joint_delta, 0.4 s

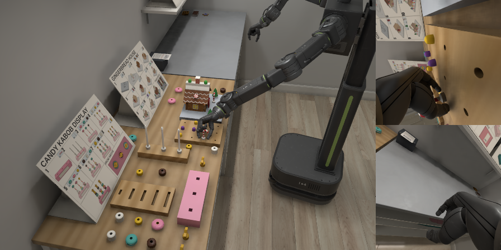R joints 97 38 -110 120 50 -81 105, 500 -116 163, 0 0 -100, 97 -26 0, 20, tips 13 17 105, 13 62 106, 5 36 62, -8 34 56, -18 33 50. L joints 58 63 -95 45 15 -32 44, 497 736 32, -16 78 -60, -98 -20 0, 16, tips 12 -19 104, 13 -59 105, 5 -36 63, -8 -34 56, -18 -33 50. Torso joints 740. Base. Camera 108 1781 969, 32 -72 -62, -92 -40 -1

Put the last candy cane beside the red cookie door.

R500500500500499500500501t500500500m500500500r500500500l499500500 L500498500496501501499495t500496500i500504500m499500500r500500500l501500500 B500500500
